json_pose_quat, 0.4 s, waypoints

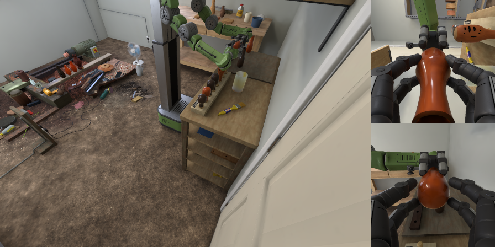R 493 -36 1057, 1 100 0, 100 -1 0, 46, tips 19 -31 146, 18 31 146, -18 31 146, -18 -32 147. L 494 12 1056, -1 -100 -1, 0 1 -100, 32, tips 19 24 146, 18 -24 146, -18 -24 146, -18 24 146. Base. Camera 721 -1198 1514, -31 59 -75, 88 48 1
{"right": {"position": [0.493, -0.036, 1.057], "rotation": [0.499, -0.503, -0.497, -0.501], "gripper": 0.046, "thumb": [0.019, -0.031, 0.146], "index": [0.018, 0.031, 0.146], "middle": [-0.018, 0.031, 0.146], "ring": [-0.018, -0.032, 0.147]}, "left": {"position": [0.494, 0.012, 1.056], "rotation": [0.004, -0.005, -0.709, 0.705], "gripper": 0.032, "thumb": [0.019, 0.024, 0.146], "index": [0.018, -0.024, 0.146], "middle": [-0.018, -0.024, 0.146], "ring": [-0.018, 0.024, 0.146]}, "base": [0.000, 0.000, 0.000]}

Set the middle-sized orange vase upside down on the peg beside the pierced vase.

{"right": {"position": [0.493, -0.023, 1.057], "rotation": [0.497, -0.505, -0.498, -0.500], "gripper": 0.032, "thumb": [0.019, -0.023, 0.146], "index": [0.018, 0.024, 0.146], "middle": [-0.018, 0.024, 0.146], "ring": [-0.018, -0.024, 0.147]}, "left": {"gripper": 0.018, "thumb": [0.018, 0.002, 0.137], "index": [0.019, 0.010, 0.131], "middle": [-0.017, 0.009, 0.131], "ring": [-0.017, -0.009, 0.131]}}
